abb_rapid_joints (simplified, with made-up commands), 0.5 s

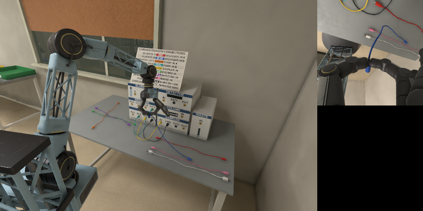R joints -2 21 -36 101 -3 73 52, 532 -316 255, -29 -13 -95, 11 -99 10, 0, tips 0 -15 158, 30 116 163, 0 8 160, -30 117 164. Torso joints 395. Base. Camera -340 -492 774, 88 13 -45, 16 -99 4
MoveAbsJ [-1.9,21.0,-36.4,100.5,-3.4,72.6,52.1], v10, fine, tool0;
g_MoveTo 0.0;
Set_thumb [0.0,-14.7,157.7];
Set_index [30.3,116.0,163.5];
Set_middle [0.0,7.8,160.0];
Set_ring [-30.3,116.8,163.7];
Set_torso [395.4];
Set_base [0.0,0.0,0.0];

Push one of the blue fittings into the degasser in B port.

MoveAbsJ [-1.2,14.7,-29.4,104.2,-10.9,61.3,21.0], v100, fine, tool0;
Set_thumb [0.0,-11.4,155.8];
Set_index [30.3,116.1,163.3];
Set_middle [0.0,3.3,157.2];
Set_ring [-30.3,117.5,163.0];
